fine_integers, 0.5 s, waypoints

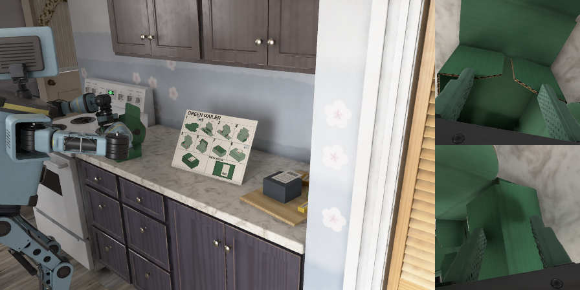R 535 -72 74, 54 52 -66, 0 -78 -62, 51. L 532 155 79, 2 -23 -97, 100 2 2, 72. Base. Camera -259 -1856 765, 57 74 -35, 78 -62 -3
53491,-7216,7375,-23831,2429,-7037,5084,53228,15535,7889,20703,21029,-2224,7247,0,0,0

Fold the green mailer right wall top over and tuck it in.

53550,-6786,6366,-25644,2007,-8315,4285,53183,15554,6007,20870,21224,-2280,7528,1,-15,-3
